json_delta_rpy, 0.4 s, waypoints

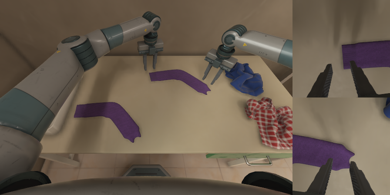R 629 -359 881, 0 0 -100, -69 -73 0, 41. L 723 -22 890, -1 0 -100, 24 -97 0, 43. Base. Head 0 55. Camera 129 -3 1423, 57 0 -82, 0 -100 0

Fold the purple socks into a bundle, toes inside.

{"right": {"position": {"x": -6.1, "y": 10.9, "z": -24.1}, "rotation": {"roll": 0.1, "pitch": 0.0, "yaw": 0.1}}, "left": {"position": {"x": 10.3, "y": -39.2, "z": -34.1}, "rotation": {"roll": 0.1, "pitch": -0.4, "yaw": -4.5}}, "head": {"pan": 0.2, "tilt": 0.0}}
